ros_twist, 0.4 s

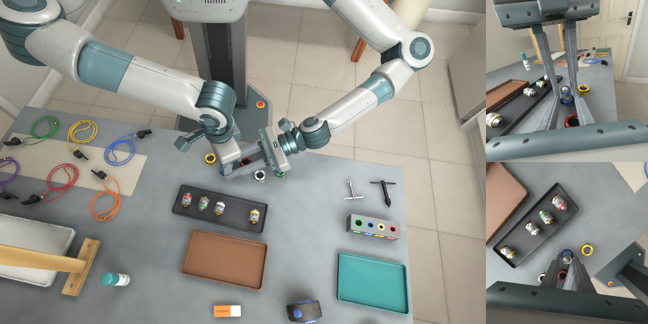R 577 105 48, 0 0 -100, -86 -50 1, 29. L 575 112 17, 32 -89 -33, -94 -34 0, 34. Camera 886 186 703, -44 -4 -90, -7 100 -1

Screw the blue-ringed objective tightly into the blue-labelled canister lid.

right_twist: {linear: {x: -0.001, y: 0.000, z: 0.000}, angular: {x: 0.00, y: 0.00, z: 2.06}}
right_gripper: {position: 0.029}
left_twist: {linear: {x: 0.000, y: 0.000, z: 0.000}, angular: {x: 0.00, y: 0.00, z: 0.00}}
left_gripper: {position: 0.030}
